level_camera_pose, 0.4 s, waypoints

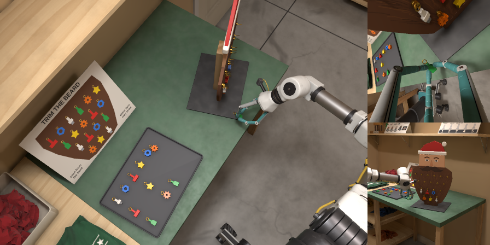R 182 1330 567, -58 81 -2, 81 58 2, 11, tips 0 -7 198, 17 9 199, -8 5 198. Base. Camera 1415, -3 93 38, 100 3 0
R546833392442581498581558502011t500500500i500500500m500500500 B500500500

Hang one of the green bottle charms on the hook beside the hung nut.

R554824432422559520561579505000t501503499i486491495m506502499
